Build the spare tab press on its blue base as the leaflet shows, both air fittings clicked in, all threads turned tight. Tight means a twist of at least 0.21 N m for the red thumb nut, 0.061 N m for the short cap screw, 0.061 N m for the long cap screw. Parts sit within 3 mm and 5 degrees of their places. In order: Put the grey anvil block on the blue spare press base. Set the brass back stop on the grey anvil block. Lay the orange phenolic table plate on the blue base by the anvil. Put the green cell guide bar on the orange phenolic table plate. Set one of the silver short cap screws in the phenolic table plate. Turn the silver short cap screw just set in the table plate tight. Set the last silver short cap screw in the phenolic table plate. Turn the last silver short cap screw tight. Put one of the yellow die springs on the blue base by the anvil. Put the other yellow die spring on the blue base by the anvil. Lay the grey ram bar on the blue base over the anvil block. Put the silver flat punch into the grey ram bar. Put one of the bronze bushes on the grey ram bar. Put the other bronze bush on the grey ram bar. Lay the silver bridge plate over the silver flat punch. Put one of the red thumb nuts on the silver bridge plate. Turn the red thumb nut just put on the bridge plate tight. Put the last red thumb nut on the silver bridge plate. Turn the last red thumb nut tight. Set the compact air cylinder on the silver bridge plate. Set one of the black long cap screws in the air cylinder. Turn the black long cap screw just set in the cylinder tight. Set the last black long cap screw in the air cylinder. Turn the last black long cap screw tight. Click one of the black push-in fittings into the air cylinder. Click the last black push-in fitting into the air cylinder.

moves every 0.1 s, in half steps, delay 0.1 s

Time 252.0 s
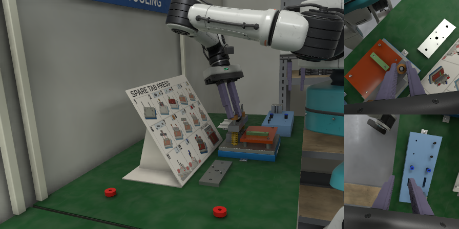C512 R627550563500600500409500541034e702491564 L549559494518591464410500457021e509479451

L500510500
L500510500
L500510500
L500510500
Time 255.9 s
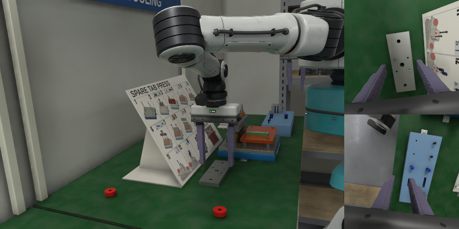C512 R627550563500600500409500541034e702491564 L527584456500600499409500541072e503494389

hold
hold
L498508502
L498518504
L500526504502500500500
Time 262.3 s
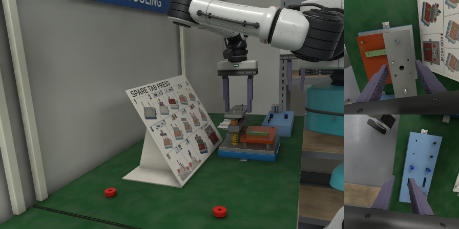C512 R627550563500600500409500541034e702491564 L555557509500600500409500541066e510475450

L500476500
L498486500
hold
hold
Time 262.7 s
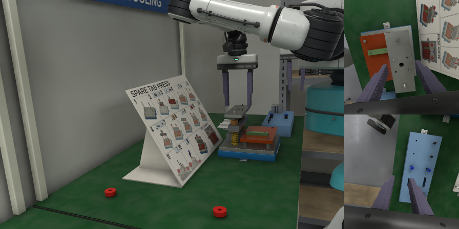C512 R627550563500600500409500541034e701491564 L555552509500600500409500541066e511473449

hold
L495492495500496500479
L484482488500490500500
L462472470500478500500e484482452
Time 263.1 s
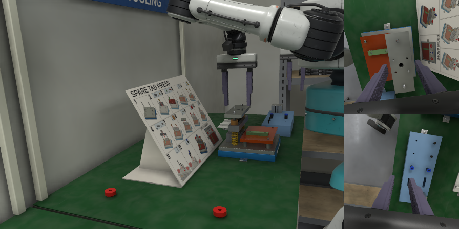C512 R627550563500600500409500541034e702491564 L554551508500600500408500539066e510472449

L438468455500464500500e477480426
L422466441500454500500e473488409
L414468434498450500500e476496400
L411468430498448500500e482502397
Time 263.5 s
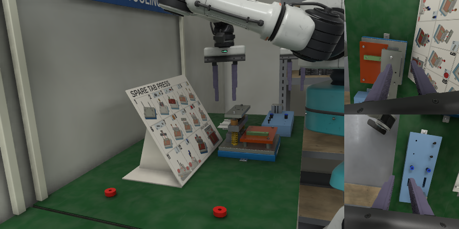C512 R627550563500600500409500541034e702491564 L540544498500600501401500511045e506469434

L411468430498446500500e488506401
L409468430498446500500e495508406
L407468431498446500500e499514411
L407468431498446502500e505516421
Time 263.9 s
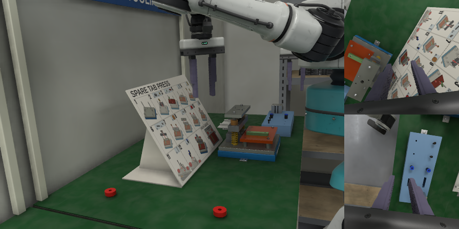C512 R627550563500600500409500541034e702491564 L520537483501600501404501471045e503471411

L409468430498446502500e508516429
L409468430498446500500
L409468430498446500500
R500500500 L407468431496446502500
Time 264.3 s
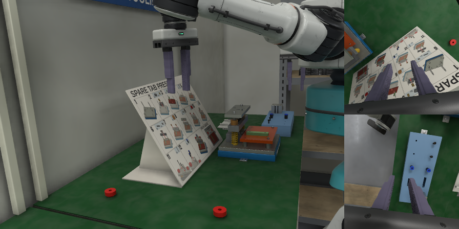C512 R627550563500600500409500541034e702491564 L501530467501600501424501435045e504475394

L407466433496446502500
L407468433498446500500
L407474431498446500500e509504477
L407484429498446502500e508502481
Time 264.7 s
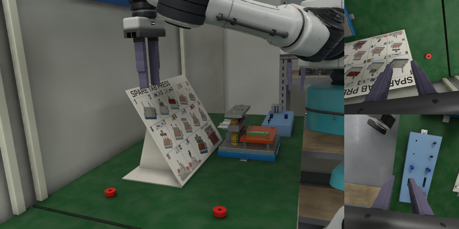C512 R627550563500600500409500541034e702491564 L481523452501600501456501410045e506479386

L411496430498448502500e505506487
L422524441498454502500
L436552453498464502500
L454582469498474502500
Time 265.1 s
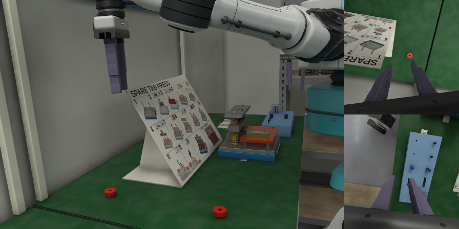C512 R627550563500600500409500541034e702492564 L464526438501600501491501400045e507481382

L469604480498482502500
L478614485498488502500
L482614486500492502500
L487614490500492502500e503516492
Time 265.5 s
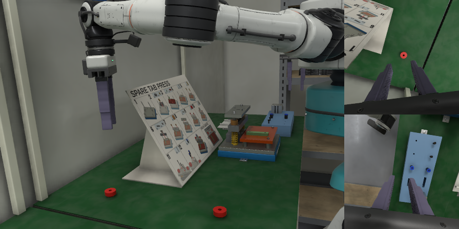C512 R627550563500600500409500541034e702492564 L457548434500600499504499400045e508488379

L489614493500494502500e498518498
L491610495500496502500
L493604493500496500500
L494576497502496500500
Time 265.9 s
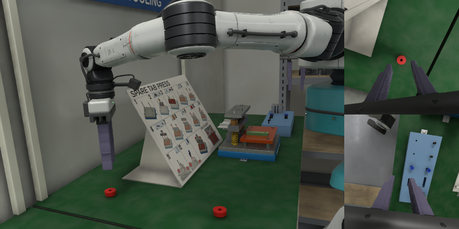C512 R627550563500600500409500541034e702491564 L455573432500600499509499400045e507492379

L496548498
L500522500
L500506500
hold
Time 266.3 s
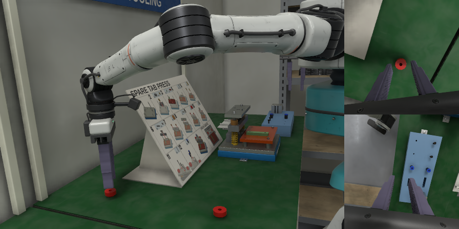C512 R627550563500600500409500541034e702491564 L455582432500600500510500400045e506494381

hold
L498510500
L498520502
L498530502
L498532502500500502500
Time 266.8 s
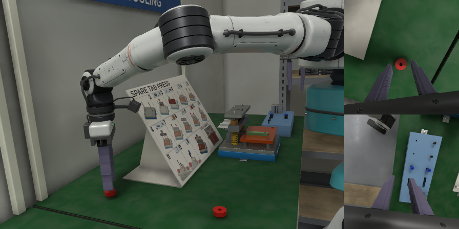C512 R627550563500600500409500541034e702491564 L454585432500600500510500400045e506494382

L498528500
L500518500
L500510500
hold
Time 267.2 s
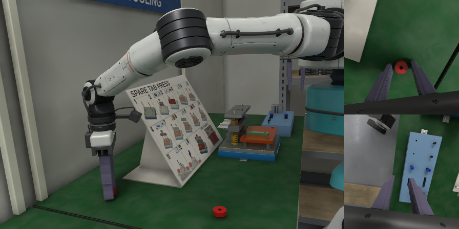C512 R627550563500600500409500541034e702491564 L454590432499600500510500400045e505496384

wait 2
L500500500500500500460
L500500500500500500460
L500500500500500500460
hold
L500500500500500500460
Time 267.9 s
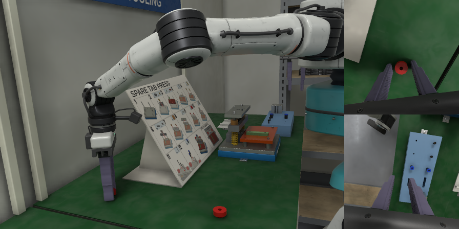C512 R627550563500600500409500541034e702491564 L454591432499600500510500400041e505496384

L500500500
L500492500
L500480502
L502458504
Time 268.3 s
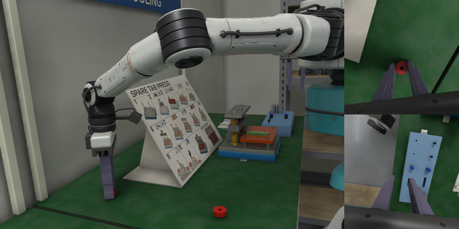C512 R627550563500600500409500541034e702491564 L454590432499600500510500400029e505496384

L506430503
L509406505500498500500
L511392509
L513386510500498498500
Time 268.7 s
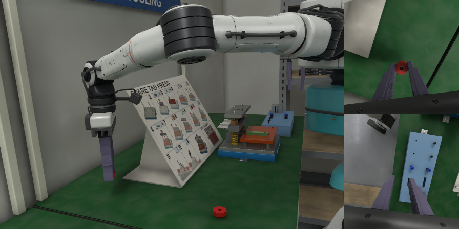C512 R627550563500600500409500541034e702491564 L455576433499600500511500401029e507494380

L516384512
L518384516500498498500
L520386520498496498500
L523388521498496498500
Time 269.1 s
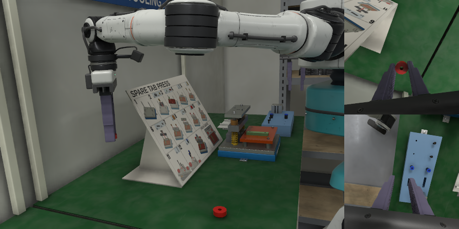C512 R627550563500600500409500541034e701491564 L458551436499600501512501401029e508491379

L525388521500496500500e494464521
L533400526500496500500e496464521
L545420539500494498500e495466527
L561448553500492498500e495470527
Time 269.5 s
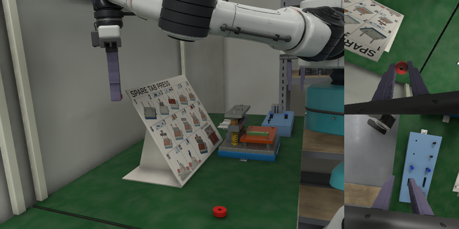C512 R627550562500600500409500541034e701491564 L464527441499600501515501401029e506484383

L576476565500490500500
L585500570500488500500
L587516574500488498500
L588524576502488498500
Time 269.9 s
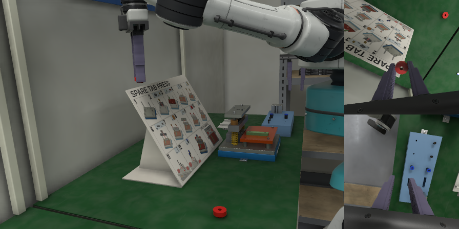C512 R627550563500600500409500541034e701491564 L479520454498600500523500403029e505479388

L588528576502488498500e493484539
L587530574502488498500e493480545
L587532574502488498500e493482555
L588534576502488498500e493482563
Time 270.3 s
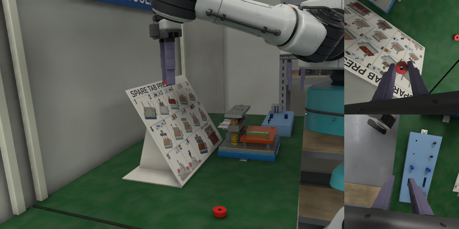C512 R627550563500600500409500541034e701491564 L498526470499600499532500405029e504475398

L588532576502488498500e496482571
L590532576502488498500e501480576
L588532576502488500500e506480584
L588532576502488500500e511484589
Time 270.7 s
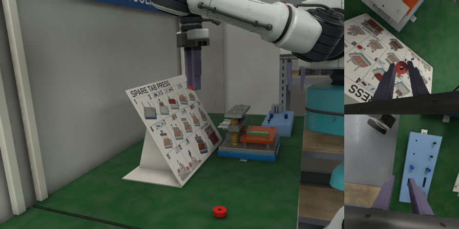C512 R627550563500600500409500541034e701491564 L518532486499600499540499408029e503470414

L588532576502488498500e517488593
L588532576502488498500e523492594
L588532576504488498500e530496595
L590532576504488500500e538500596
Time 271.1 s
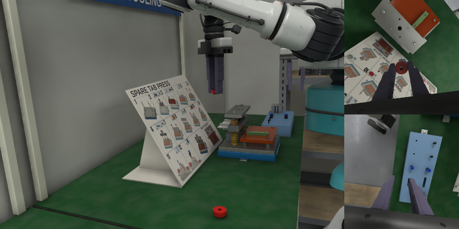C512 R627550563500600500409500541034e701491564 L536539502499600499549499413029e507467435

L588532576502488500500e546504597
L579532569502490498500e546508585
L565534557502492498500
L543530539504494500500
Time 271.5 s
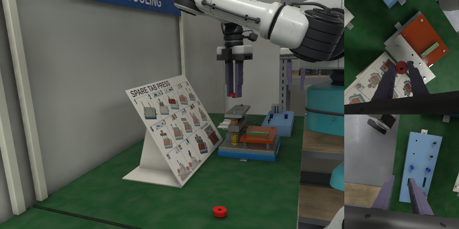C512 R627550563500600500409500541034e701491564 L555546518499600499556499417029e516468455

L521522522
L507512509
L500506502
L500502500
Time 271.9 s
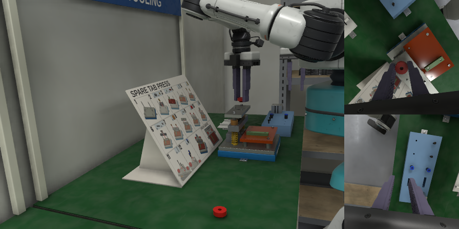C512 R627550563500600500409500541034e701491564 L561551523499600500558501419029e520470462

hold
hold
L500502500498498498500
L500504498
L500506498
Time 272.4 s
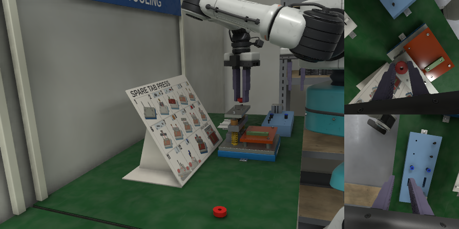C512 R627550563500600500409500541034e701492564 L561551523500600500559500419029e520470462

L500506500
L500508500
L500510500
hold
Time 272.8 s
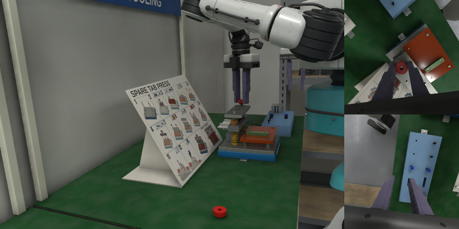C512 R627550563500600500409500541034e702492564 L561553523500600499559500419029e520471462

L500502500
hold
hold
L500502500500546500500
L500502500500592500500e494516503
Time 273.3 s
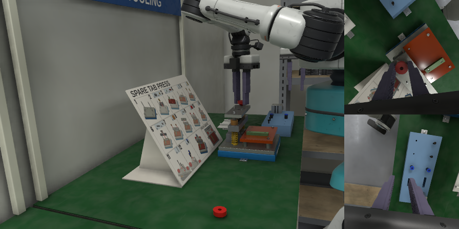C512 R627550563500600500409500541034e701491564 L561554523500600499556500417029e520471463

L500502500500608500500
L500502500500608500500
L500502500500608500500e496516502
L500502500500608500500
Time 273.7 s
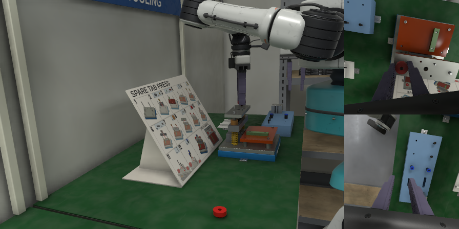C512 R627550563500600500409500541034e702491564 L561554523500600500479500402029e518475463

L500502498500610500500
L500502498500610500500e496516502
L500502498500608500500
L500502498500608500500
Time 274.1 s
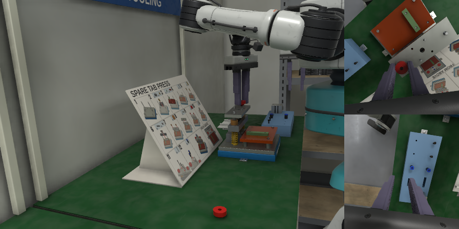C512 R627550563500600500409500541034e702491564 L561554524499600500414500450029e517479463

L500502498500608500500e498512502
L500502498500608500500
L500502498500608500500
L498502498500608500500e498510500
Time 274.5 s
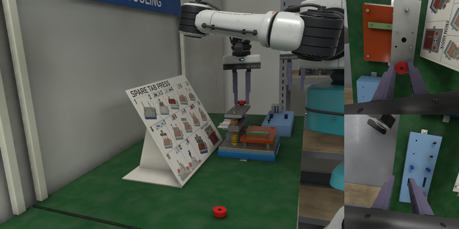C512 R627550563500600500409500541034e702491564 L561554524500600500404500528029e517482463

L498502498500610500500
L498504498500610500500
L498504498500608500500
L498504498500608500500e498510500
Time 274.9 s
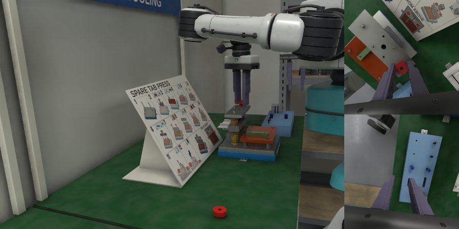C512 R627550563500600500409500541034e702491564 L561554523500600500456500590029e516485463

L498504498500608500500
L498504500500608500500
L498504500500608500500e500508502
L498504500500608500500
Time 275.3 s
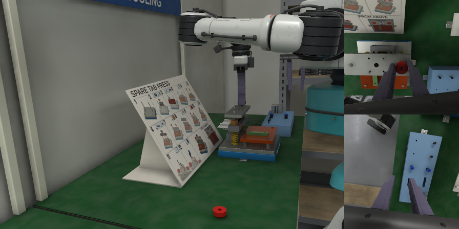C512 R627550562500600500409500541034e702491564 L561554523501600500536500593029e516487463

L498504500500608500500
L498504500500608500500e498506498
L498504500500608500500
L498504500500608500500
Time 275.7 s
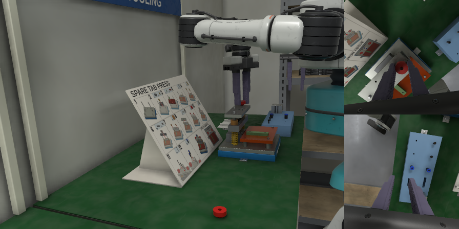C512 R627550562500600500409500541034e701491564 L561554523500600499593500538029e516488464

L498504500502608500500
L498504500502602500500e500502500
L498504500500564500500
hold
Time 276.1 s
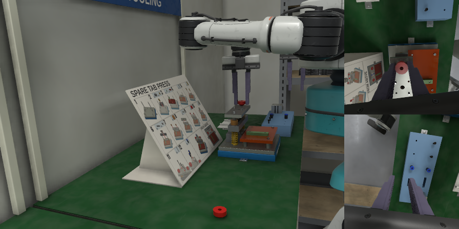C512 R627550562500600500409500541034e702492564 L561554523500600500593500464029e516490464

hold
L500504500500500500500
hold
L500500500
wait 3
L500500500500500500510
L500500500500500500508
hold
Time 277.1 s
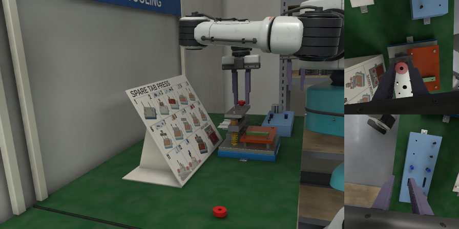C512 R627550563500600500409500541034e701492564 L561554523500600500591500460029e516490464

hold
hold
hold
L500500500500496500500
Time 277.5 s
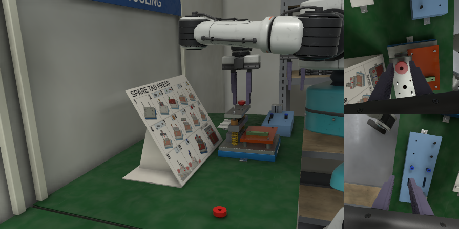C512 R627550563500600500409500541034e701492564 L561554523500600500592500460037e516490464

L500502500500462500500
L500502500500420500500
L500502500500398500500e500490498
L500502500500392500500
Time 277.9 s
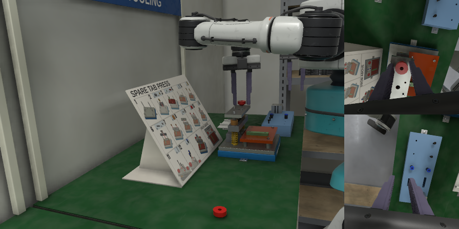C512 R627550563500600500409500541034e701492564 L561554523500600500600500499037e516490464

L500500500500392500500
L500500500498392500500
L500500500498392500500e502488500
L500500500500392500500
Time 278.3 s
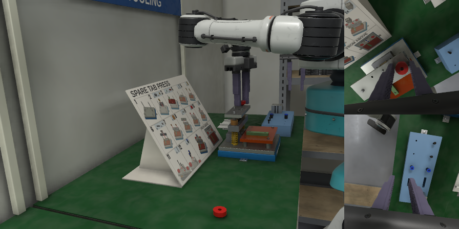C512 R627550563500600500409500541034e701492564 L561554523500600499569500572037e516488463

L500498500500392500500
L498500500500392500500e502488500
L500500500500392500500
L500500500500392500500
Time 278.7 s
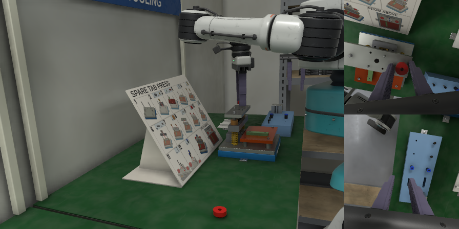C512 R627550563500600500409500541034e701492564 L561554523500600500495500600037e516486463

L500500500498392500500e502490500
L500500500498392500500
L500500500500392500500e504486502
L500500500500392500500
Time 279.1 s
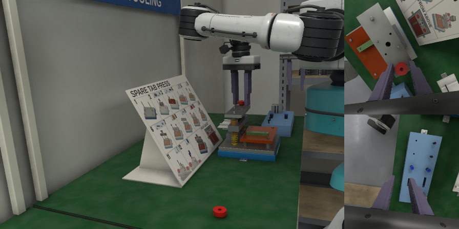C512 R627550563500600500409500541034e701492564 L561554523500600500423500564037e516484463

L500500500500392500500
L500500500500392500500e504484500
L500500500500392500500
L500500500500392500500
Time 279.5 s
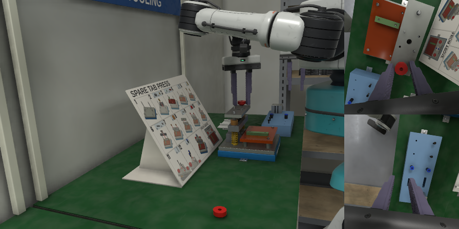C512 R627550563500600500409500541034e701492564 L561554523500600500401500488037e517481463

L500500500500392498500e506484501
L500500500500392500500
L500500500500392500500
L502500500500392500500e506482499
